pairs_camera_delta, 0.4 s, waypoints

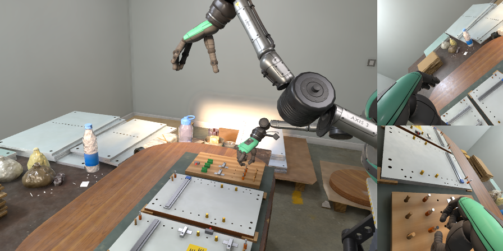R 281 196 1390, -3 94 33, -87 14 -46, 10, tips 17 29 107, 18 64 108, 6 43 74, -10 40 66, -21 39 59. L 25 -173 842, -2 94 33, 90 16 -41, 96, tips 15 12 123, 21 -106 124, 4 -106 125, -13 -107 122, -28 -104 102. Base. Camera 884, 2 -94 -33

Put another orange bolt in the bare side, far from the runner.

R: position x=-2 y=+30 z=+10 rotation rx=+0.0 ry=-0.5 rz=-0.2 grip=-1 thumb thumb_x=+0 thumb_y=+0 thumb_z=+0 index index_x=+0 index_y=-1 index_z=-1 middle middle_x=+0 middle_y=+0 middle_z=+0 ring ring_x=+0 ring_y=+0 ring_z=+0 little little_x=+0 little_y=+0 little_z=+0 | L: position x=+0 y=+0 z=+0 | base forward=+0 left=+0 turn_left=+0.0
